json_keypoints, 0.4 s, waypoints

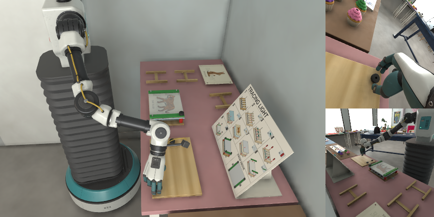R 272 -716 38, -1 1 -100, -42 -91 0, 36, tips 15 21 124, 24 72 125, 6 72 125, -10 40 66, -21 39 59. Base. Camera 143 -1299 906, 19 76 -62, 97 -24 1
{"arm": {"points": [272.6, -716.4, 157.9, 283.7, -690.1, 38.0, 260.1, -741.4, 37.9], "thumb": [15.1, 21.0, 124.0], "index": [23.5, 72.4, 125.2], "middle": [6.2, 72.5, 125.0], "ring": [-10.1, 39.9, 65.8], "little": [-21.5, 39.2, 59.5]}, "base": [0.0, 0.0, 0.000]}

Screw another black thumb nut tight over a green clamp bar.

{"arm": {"points": [272.8, -715.8, 148.6, 284.0, -689.9, 28.7, 260.6, -740.9, 28.6], "thumb": [15.6, 20.7, 124.0], "index": [23.4, 72.8, 125.2], "middle": [6.1, 73.1, 124.9], "ring": [-10.2, 39.9, 65.9], "little": [-20.5, 39.3, 59.2]}, "base": [0.1, 0.0, 0.000]}
